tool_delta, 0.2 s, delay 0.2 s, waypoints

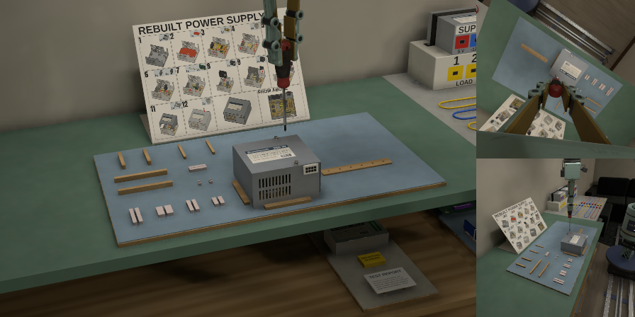R 76 514 1470, 1 100 0, -76 1 -65, 30. Base. Camera 816, -2 46 89, 100 3 0

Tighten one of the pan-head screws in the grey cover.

R497510505500500482491 B500500500
